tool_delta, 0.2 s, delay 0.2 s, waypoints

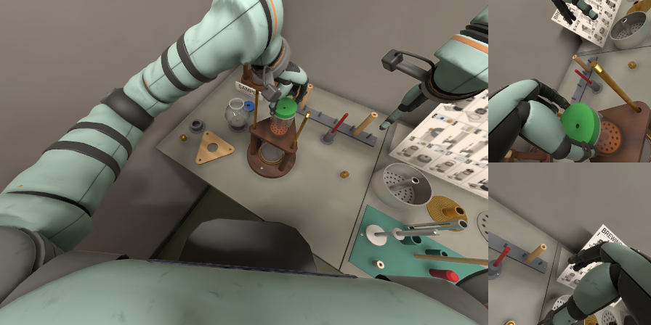R 333 279 248, 0 100 -1, 80 1 60, 81, tips 13 -10 103, 19 87 105, 5 85 106. L 94 287 285, 0 100 0, -89 0 -45, 35, tips 13 -6 105, 13 -69 105, 5 -38 53. Base. Head 4 55. Camera 1320, -1 90 43, 100 1 0

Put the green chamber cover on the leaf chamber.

R502507505500500500496t500510501i500495500m500499499 L500500500500500500484t501491500i501508500m500500500 B500500500
